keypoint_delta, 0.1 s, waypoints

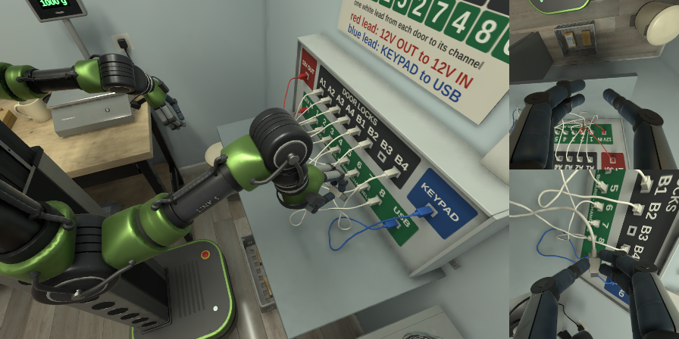R 147 437 301, 70 63 34, 46 -76 46, 10, tips 0 -14 145, 12 14 146, -12 13 147. L -272 492 636, 37 93 4, -10 0 100, 24, tips 0 21 146, 12 -20 146, -12 -20 146. Base. Camera 657, -4 76 64, 100 5 0

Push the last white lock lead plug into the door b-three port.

R558474534469518512440546520t500517493i500487495m500485494 L500500500502500496501501505t500499500i500500500m500500500 B500500500
